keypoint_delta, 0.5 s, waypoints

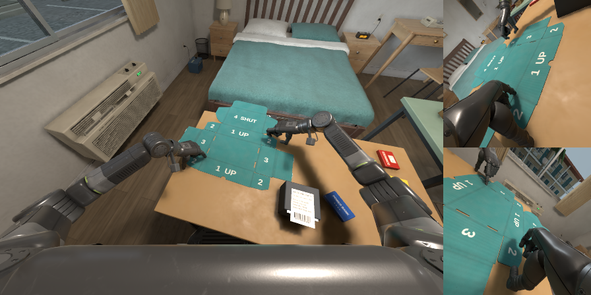R 267 586 456, -15 99 7, -87 -17 47, 27, tips 16 18 107, 16 76 108, 6 44 75, -10 40 66, -21 39 59. L -122 596 339, 1 100 1, -84 2 -54, 68, tips 15 12 123, 16 -99 126, 6 -44 75, -10 -40 66, -21 -39 60. Base. Head 0 54. Camera 1410, 0 82 57, 100 0 0

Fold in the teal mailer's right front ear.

R489525514506501499498499505t500500499i500500500m500500500l501500500 L504502501489493491479507489t500500500i500507501m500500500r500501500l501500500 B500500500 E502499
